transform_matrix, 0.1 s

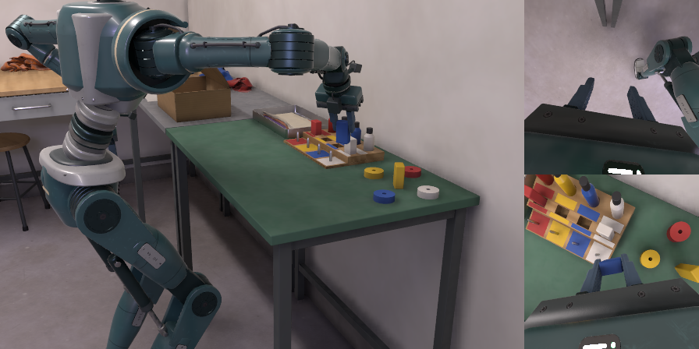R 537 -282 900, 38 21 -90, 48 -88 0, 34. L 128 396 702, 8 -3 -100, -31 -95 0, 60. Base. Camera -447 -1420 1305, 51 79 -34, 84 -54 -1
right matrix: 0.794 0.476 0.377 0.537 0.430 -0.879 0.205 -0.282 0.430 -0.001 -0.903 0.900; gripper: 0.034
left matrix: 0.948 -0.307 0.082 0.128 -0.306 -0.952 -0.032 0.396 0.088 0.005 -0.996 0.702; gripper: 0.060
base: 0.000 0.000 0.000

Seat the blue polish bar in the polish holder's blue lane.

right matrix: 0.852 0.333 0.405 0.544 0.300 -0.943 0.144 -0.260 0.430 -0.001 -0.903 0.902; gripper: 0.029
